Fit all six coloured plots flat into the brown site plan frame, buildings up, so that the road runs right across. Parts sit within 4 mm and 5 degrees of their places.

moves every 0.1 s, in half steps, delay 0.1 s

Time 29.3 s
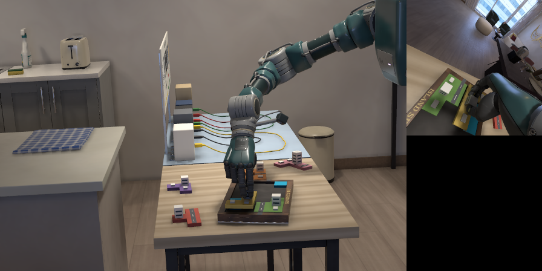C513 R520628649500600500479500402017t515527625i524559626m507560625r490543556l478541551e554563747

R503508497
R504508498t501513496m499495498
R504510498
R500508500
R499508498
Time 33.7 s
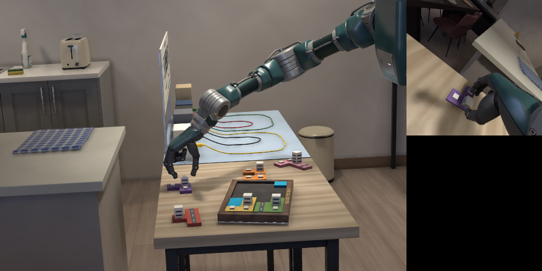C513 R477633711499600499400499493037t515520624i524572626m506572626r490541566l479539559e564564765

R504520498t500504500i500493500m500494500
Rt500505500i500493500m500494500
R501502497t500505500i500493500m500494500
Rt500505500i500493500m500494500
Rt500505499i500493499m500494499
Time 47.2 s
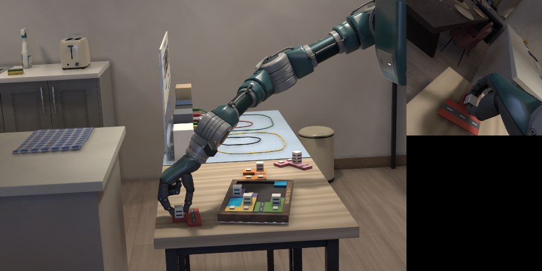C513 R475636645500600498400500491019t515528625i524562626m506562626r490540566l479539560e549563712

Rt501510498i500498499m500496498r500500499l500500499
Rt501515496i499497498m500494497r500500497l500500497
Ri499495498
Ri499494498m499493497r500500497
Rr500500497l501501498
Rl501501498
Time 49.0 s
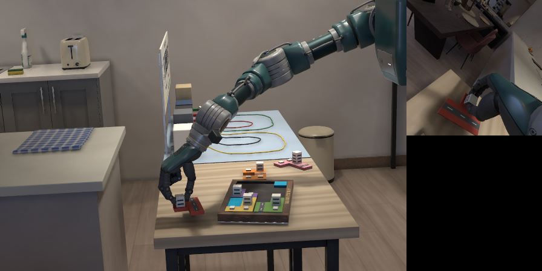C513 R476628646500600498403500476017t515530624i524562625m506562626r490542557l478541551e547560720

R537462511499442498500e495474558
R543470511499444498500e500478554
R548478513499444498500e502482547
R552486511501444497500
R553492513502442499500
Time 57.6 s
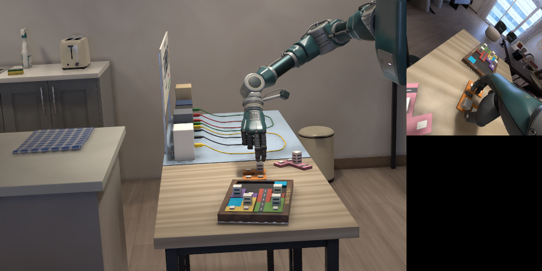C513 R535629737500600500493500400048t515515624i524578625m506578625r490540566l479540560e599548797

hold
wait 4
R500510500t500505500i500495500m500495500
R498520501
R498528501503500501500t500505500i500495500
R499530498t500504500i500495500m500495500
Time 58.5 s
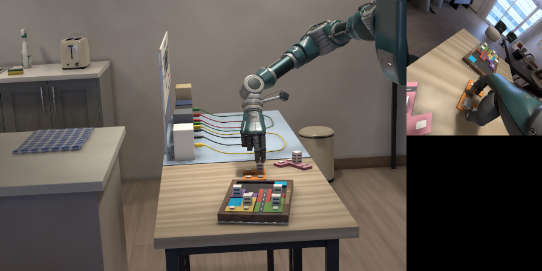C513 R535631737500600500493499400041t515518624i524574625m506574625r490540566l479540560e598549797

R503526497t500504500i500495500
R504520498t500504500i500495500m500496500
Rt500504500i500495500m500495500
Rt500504500i500495500
Rt500504500i500495500m500495500
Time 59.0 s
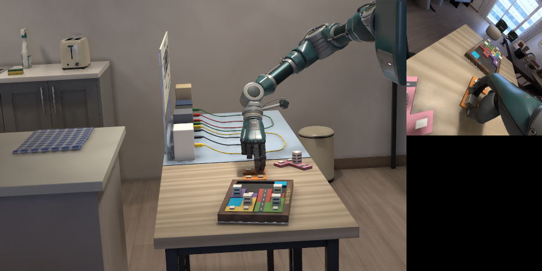C513 R535637738499600501493501400027t515524624i524566625m506567625r490540566l479540560e597551795

Rt500504500i500495500m500495500
Rt500504500i500495500m500495500
Rt500502500i500499500m500495500
Ri500498500m500499500
Rt500507499i499497499m500499499r500500499l500500499
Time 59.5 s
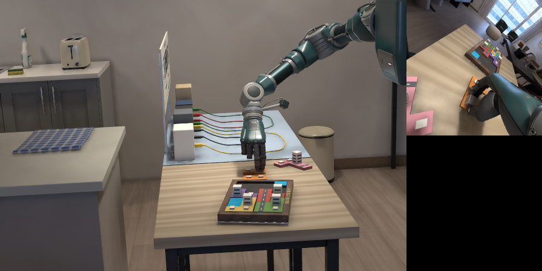C513 R535637738499600501493501400019t515527625i524561626m506562626r490540566l479540560e597551795

Rt501511497i499494498m500497498r500500497l500500497
Rt501513497i499494498m500495498
Rr500500497l501500497
Rt501512497i499493498m500494498r500500497l501501498
Rl501501498
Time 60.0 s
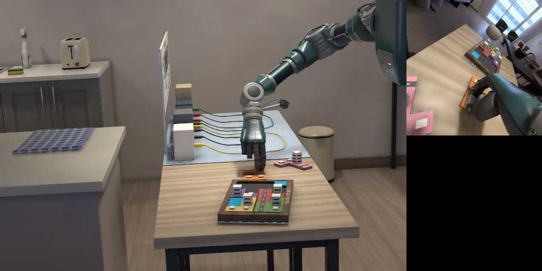C513 R535637738499600501493501400018t515529624i524561626m506562625r490540563l479540557e597551795

Rr500500497l500500498
hold
R500490496r500501497l500500498
R501474493e500484504
R500456483500490500500
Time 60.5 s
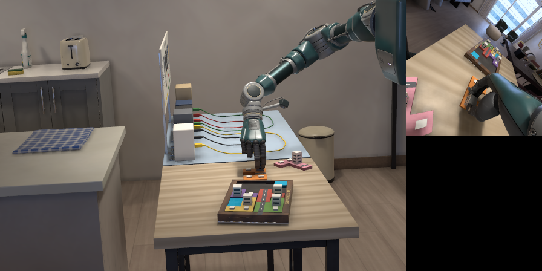C513 R535635737499600501493501400017t515529624i524561626m507561625r490541558l479540553e597550796

R496446469500470500500r500501498l500501498
R494450453500452500500
R490464439500444500500
R491478430500444500500r499501499
R492488426500444500500
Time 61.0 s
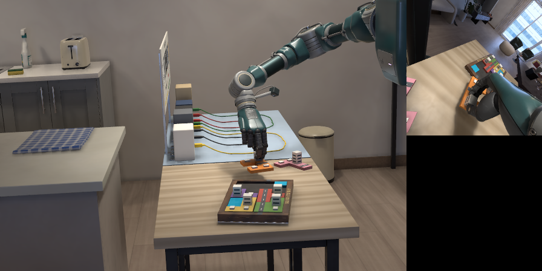C513 R533625727499600500526501403017t515529624i524561626m507561625r490542556l478541551e590550792

R492492428500444500500e425516444
R494496427500444500500
R492498426500446500500
R492500426502446499500
R492498426502446499500
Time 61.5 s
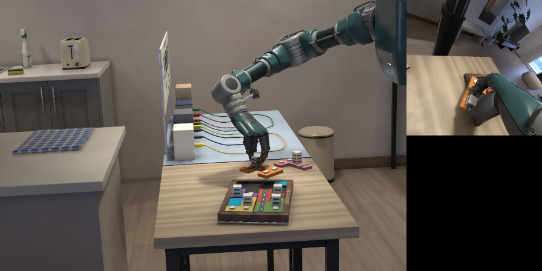C513 R530624709499600500568501426017t515529624i524561626m507561625r490543556l478541551e571555778

R492498426500444500500
R492498426500444500500e441504412
R492500428500446500500e446500410
R493502434500454500500e457502416
R496506448500464500500e470504430
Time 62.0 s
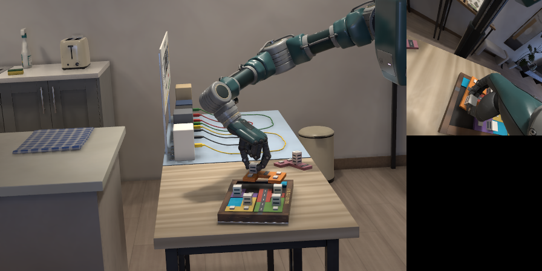C513 R527624689499600500595501470017t515529624i524561626m507561625r490543556l478541551e554557753

R497510467501476502500
R498514486
R501514497
R504512498t502513497
R503506497
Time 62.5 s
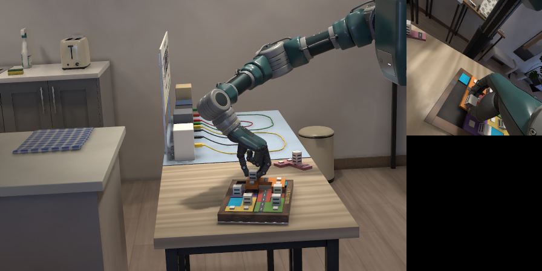C513 R527627685498600500598502480017t515529624i524561626m507561625r490543556l478541551e551558746

hold
hold
hold
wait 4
R502500499497498497500
hold
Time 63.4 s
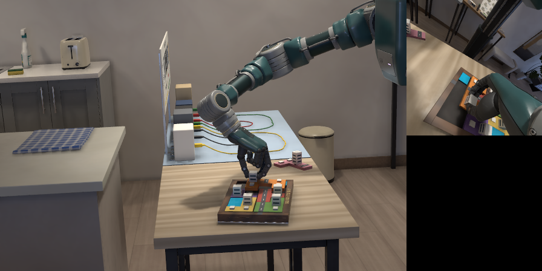C513 R527628685498600500598502480017t516529625i524561626m507561625r490543556l478541551e552559746

R502502499497498497500
R503504497
R503508497
R501508497
R502508499
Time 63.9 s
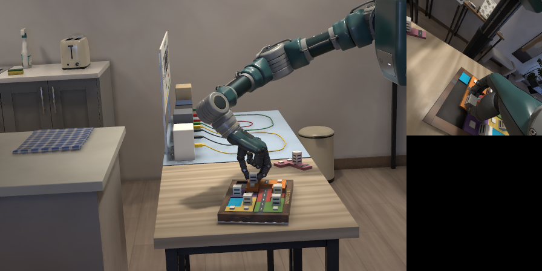C513 R527629685500600498598500481017t516529625i524561626m507561625r490543556l478541551e552560746

R502508499
R503508497
R503506497
R503506497
R502504499500502500500
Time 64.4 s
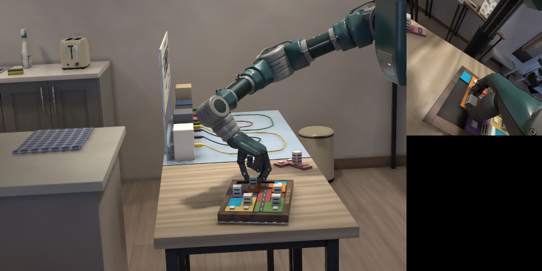C513 R527631685500600498598500481017t516529625i524561626m507561625r490543556l478541551e552561745

hold
hold
R503500497
hold
hold
hold
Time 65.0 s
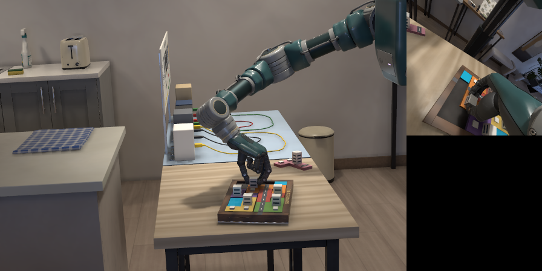C513 R527632685500600498598500480017t516529625i524561626m507562625r490543556l478541551e552562745

Rt501506499i499497499m499497499
R502500499t499500500i500499500m500499500
Rt500499500i500501500m500501500
R502498499t500499500i500502500m500502500
R504482500t500498500i500503500m500503500
R507464508t500498500i500503500m500503500
R518452523501506502500t500493500i500509500m500509500r500500503l500500502
R528456543501514502500t500488500i500514500m500513500r500499504l500499503e518474566
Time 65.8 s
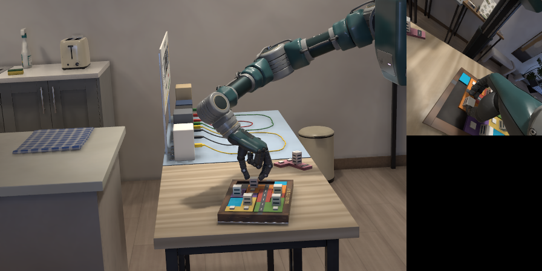C513 R527628686500600498598500480025t515525625i524565626m507565626r490543556l478541551e552560747

R542470567500524500500t500491500m500512500r500498507l501498506
R553486589502532499500
R561496603502536499500r500500504l500500503
R565498607500538500500r500500502l500500502
R566498609500538500500r500500502e601470610
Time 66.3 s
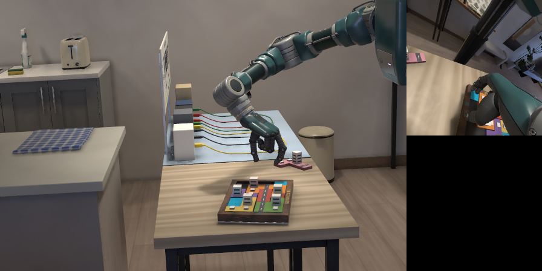C513 R541623709498600499589501454048t515515625i524578626m507579626r490541564l478540558e569555776

R566498609502540499500
R565498607502540499500r500500502l501500501
R565500607502538499500
R564500606500536500500
R562500600500536500500
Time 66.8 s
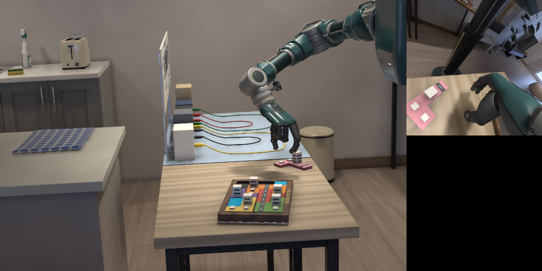C513 R555623734498600500571501429048t515515625i524578626m507579626r490541566l479539559e592547794

R553506584502532499500
R542512565502524499500
R525518540501516497500
R513518521
R507512506500504500500
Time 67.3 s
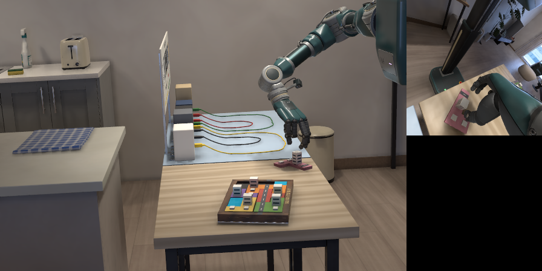C513 R566625752499600500553501415048t515515625i524578626m507579626r490541566l479539559e612538802

hold
hold
hold
hold
R502508499t500504500i500496500m500496500
R504520498t500506500i500494500m500494500
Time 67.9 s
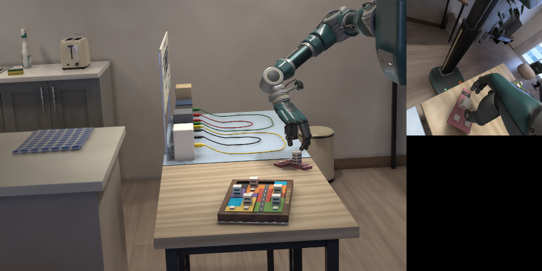C513 R566626752499600500552501415048t515515625i524578626m507579626r490541566l479539559e613538802

R503528497i500493499
R503530497t500506499i500493499m500494499
R502526499501500502500t500505500i500494500m500494500
R502518499t500505500m500494500
R503510497t500504500i500495500m500495500
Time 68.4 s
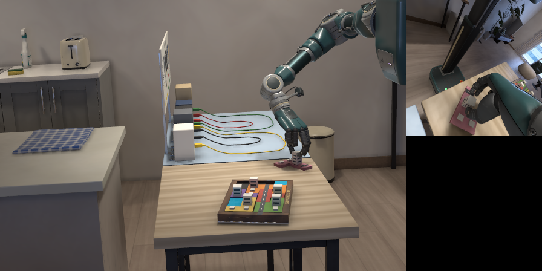C513 R566633753498600501553501415030t515524625i524568625m507569625r490541566l479539559e611541802

Rt500505500i500494500m500494500
Rt500505500i500494500m500494500
R502498499t500505500i500495500m500495500
Rt500501500i499498500m500499500
Rt500506498i499497499m500498499r500500499
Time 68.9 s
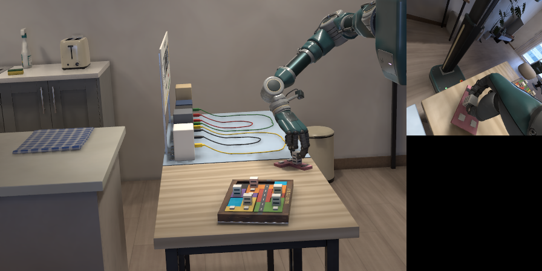C513 R566634752498600501553501415019t515528625i524562626m507562626r490541566l479539559e611541801

Rt501511497i499495498m499496498r500500497l500500498
Rt501514496i499494498m499494497
Rr500500497l501500497
Ri499493498m500494498r500500497
Rl501501498
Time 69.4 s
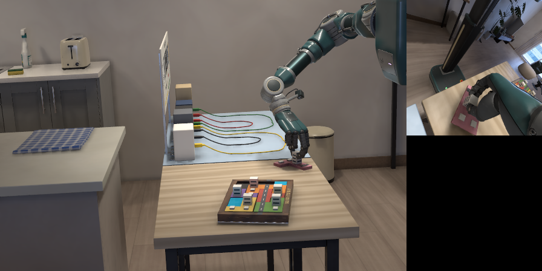C513 R566634753498600501553502415017t515529624i524562626m506562625r490541563l479539557e611541801

Rr500500497l500500498
hold
Rr500501497l500500498
hold
R500490496r500501497l500501498
R499474492
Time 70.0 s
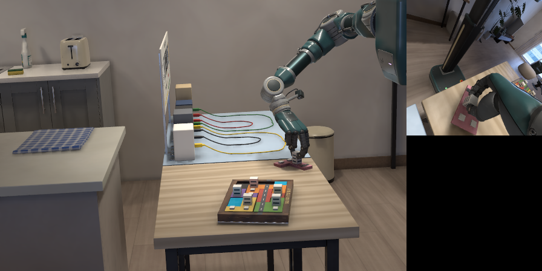C513 R566634753498600501553501415017t515529624i524561626m506562626r490541558l479540553e611541801

R490460480502494499500
R478452461502484499500r500501499l500501499
R461454436500474500500e446518485
R448462415500468500500e418526473
R438470400500464500500e397536458
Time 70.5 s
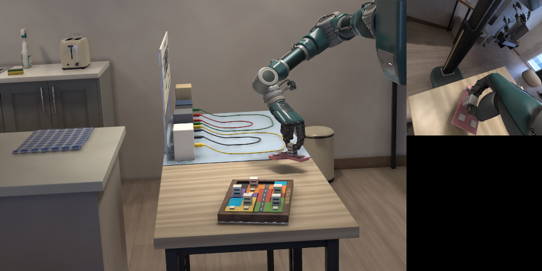C513 R561624743498600501563502422017t515529624i524561626m506562626r490542556l478541551e606542800

R434472395500462500500e387536444
R435472393500460500500e383532431
R435470393500460500500e386524421
R435472393498462501500e390518411
R436472396498464501500
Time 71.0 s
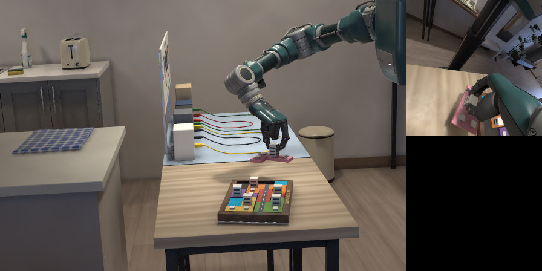C513 R543617717499600500585501447017t515529624i524561626m506562626r490542556l478541551e578550785

R444478404500466500500
R452486418501470502500
R463506435501474502500
R473526455498478501500
R484542470500482500500
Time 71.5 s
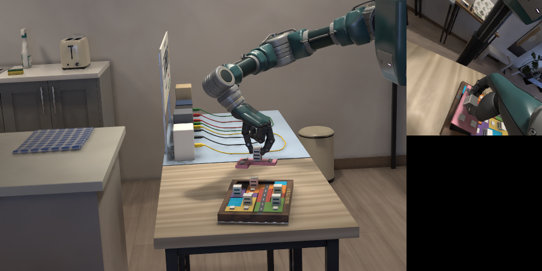C513 R530615697499600499596501472017t515529624i524561626m506562626r490542556l478541551e558553763

R492542486500486500500
R500534494
R502526499e499506492
R502518499501500502500
R501512497
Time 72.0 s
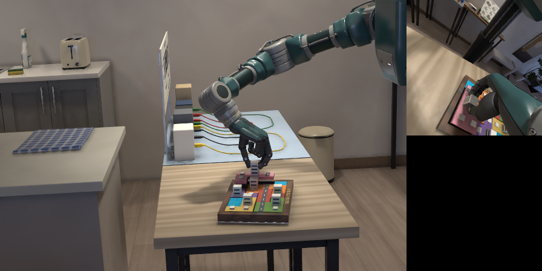C513 R528624694499600499598501480017t515529624i524561626m506562626r490542556l478541551e555557755

hold
hold
hold
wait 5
R504504498498500501500
R504508498
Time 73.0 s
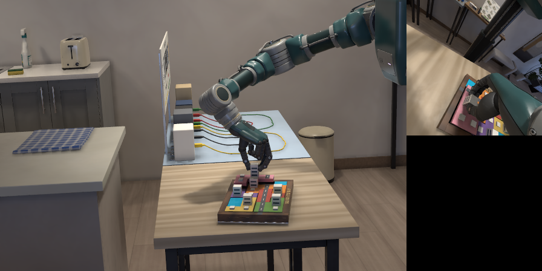C513 R528625694499600499598501480017t515529624i524561626m506562626r490542556l478541551e555557754

R502510499
R501508497
R501508497
R504508498
R502508499
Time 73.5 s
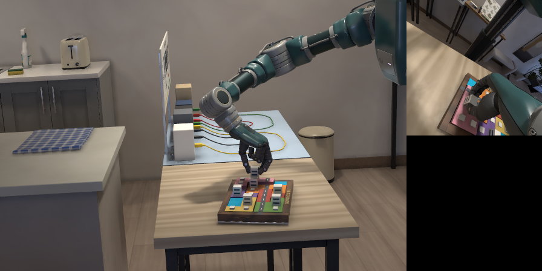C513 R528628694498600498598501480017t515529624i524561626m506562626r490542556l478541551e555558754

R502506499
R502506499
hold
hold
hold
